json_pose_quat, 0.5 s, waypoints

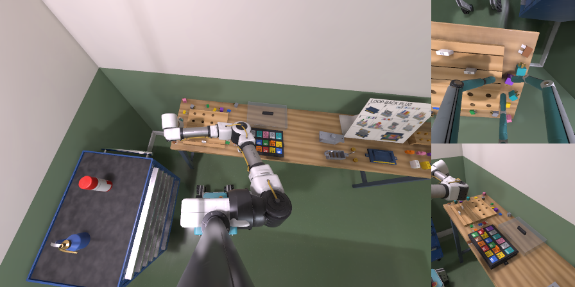R 528 220 82, 30 -2 -95, 52 84 14, 43, tips 0 -28 200, 24 14 199, -24 14 200. Base. Camera 38 -4 1083, 36 0 -93, -1 -100 0
{"arm": {"position": [0.528, 0.220, 0.082], "rotation": [0.147, 0.277, 0.949, 0.032], "gripper": 0.043, "thumb": [0.000, -0.028, 0.200], "index": [0.024, 0.014, 0.199], "middle": [-0.024, 0.014, 0.200]}, "base": [0.000, 0.000, 0.000]}

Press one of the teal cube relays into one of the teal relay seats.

{"arm": {"position": [0.545, 0.274, 0.060], "rotation": [0.167, 0.278, 0.945, 0.041], "gripper": 0.042}}
